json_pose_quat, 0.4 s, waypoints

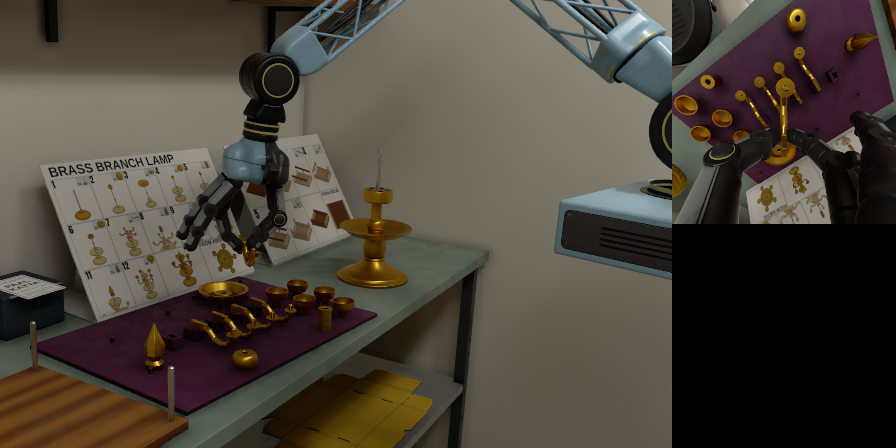R 649 418 164, 8 10 -99, 46 88 13, 2, tips 0 -14 175, 30 95 176, 0 11 177, -30 100 174. Camera -275 1194 476, 66 -72 -23, -73 -68 5
{"arm": {"position": [0.649, 0.418, 0.164], "rotation": [0.026, 0.238, 0.969, 0.059], "gripper": 0.002, "thumb": [0.000, -0.014, 0.175], "index": [0.030, 0.095, 0.176], "middle": [0.000, 0.011, 0.177], "ring": [-0.030, 0.100, 0.174]}}

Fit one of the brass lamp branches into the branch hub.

{"arm": {"position": [0.673, 0.296, 0.203], "rotation": [0.054, 0.463, 0.883, 0.064], "gripper": 0.000, "thumb": [0.000, 0.005, 0.165], "index": [0.030, 0.095, 0.177], "middle": [0.000, -0.019, 0.159], "ring": [-0.030, 0.100, 0.175]}}
